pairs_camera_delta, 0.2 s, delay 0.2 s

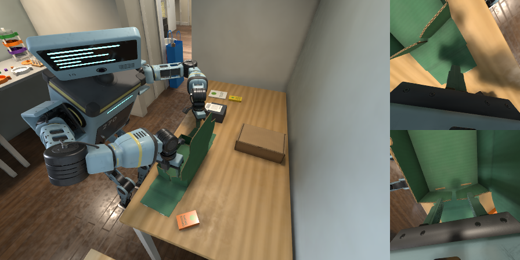R -107 193 824, 1 74 67, 92 25 -29, 57. L 18 -25 1076, -2 77 64, -29 -61 74, 0. Base. Camera 780, 1 -74 -67

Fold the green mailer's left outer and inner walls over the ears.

R: position x=-1 y=+10 z=+8 rotation rx=+0.3 ry=-0.4 rz=+0.4 grip=+2 | L: position x=+29 y=-7 z=+61 rotation rx=+4.1 ry=+25.5 rz=+20.2 grip=+1 | base forward=+0 left=+0 turn_left=+0.0
